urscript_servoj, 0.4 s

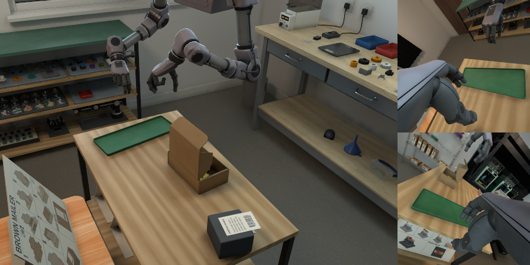R joints -24 25 96 -100 57 92, 292 -191 915, 11 23 -97, 41 88 25, 47, tips 15 16 125, 23 78 126, 5 78 126, -11 40 66, -27 38 59. L joints -9 11 130 -148 95 143, 322 126 1052, -4 9 -99, -63 77 10, 65, tips 14 -6 125, 24 -87 126, 5 -87 125, -11 -40 66, -27 -38 59. Torso joints 624. Base. Camera 1209 1177 1742, -60 -58 -54, -71 70 4
servoj([-0.4124, 0.4436, 1.6807, -1.7516, 1.0031, 1.6111]) # right
rq_move(131) # right
set_thumb([0.015, 0.016, 0.125]) # right
set_index([0.023, 0.078, 0.126]) # right
set_middle([0.005, 0.078, 0.126]) # right
set_ring([-0.011, 0.040, 0.066]) # right
set_little([-0.027, 0.038, 0.059]) # right
servoj([-0.1579, 0.1929, 2.2722, -2.5759, 1.6633, 2.4952]) # left
rq_move(81) # left
set_thumb([0.014, -0.006, 0.125]) # left
set_index([0.024, -0.087, 0.126]) # left
set_middle([0.005, -0.087, 0.125]) # left
set_ring([-0.011, -0.040, 0.066]) # left
set_little([-0.027, -0.038, 0.059]) # left
set_torso([0.624])
set_base([0.000, 0.000, 0.0000])

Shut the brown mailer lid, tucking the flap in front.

servoj([-0.4113, 0.4440, 1.6798, -1.7495, 1.0040, 1.6109]) # right
rq_move(130) # right
servoj([-0.1566, 0.1899, 2.2723, -2.5803, 1.6668, 2.4928]) # left
set_thumb([0.015, -0.007, 0.125]) # left
set_ring([-0.012, -0.040, 0.065]) # left
set_little([-0.027, -0.038, 0.060]) # left
set_base([0.077, -0.001, 0.2457])
